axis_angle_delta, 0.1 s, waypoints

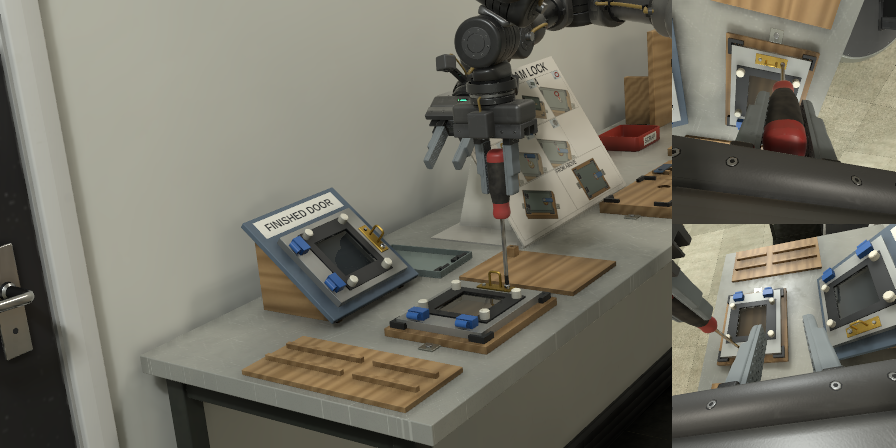R 524 -160 194, 33 77 -54, 92 -39 0, 38. L 439 -46 176, -1 2 -100, -86 51 2, 30. Base. Camera 395 1465 560, 18 -95 -27, -98 -16 -11

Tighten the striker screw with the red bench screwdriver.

right position: 0.0 0.1 0.0; rotation: -0.46 0.87 0.20 0.6
left position: 0.1 0.1 0.3; rotation: -0.02 0.00 1.00 31.4; gripper: 0.0
base: 0.0 0.0 0.1
